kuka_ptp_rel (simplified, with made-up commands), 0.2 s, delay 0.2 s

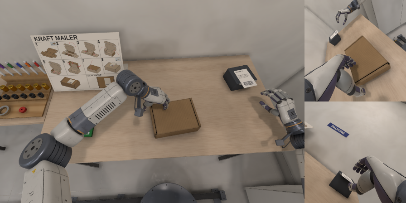R joints -5 34 17 83 140 -38 -106, 566 -445 111, 83 26 -49, 45 19 87, 42, tips 15 18 125, 21 75 125, 4 75 125, -12 76 121, -27 78 109. L joints 60 33 -65 91 81 -71 -33, 543 71 116, 0 11 -99, -13 99 11, 81, tips 15 1 124, 21 -95 125, 4 -95 125, -12 -95 121, -27 -94 107. Torso joints 723. Base. Camera 253 86 728, 47 -1 -88, -5 -100 -2

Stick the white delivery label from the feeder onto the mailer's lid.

R: PTP_REL {A1 0.77, A2 -1.13, A3 0.27, A4 -0.68, A5 -0.33, A6 0.31, A7 -0.90}
L: PTP_REL {A1 0.03, A2 -0.03, A3 -0.03, A4 0.13, A5 -0.09, A6 -0.02, A7 0.17}
L: GRIP(80.6)
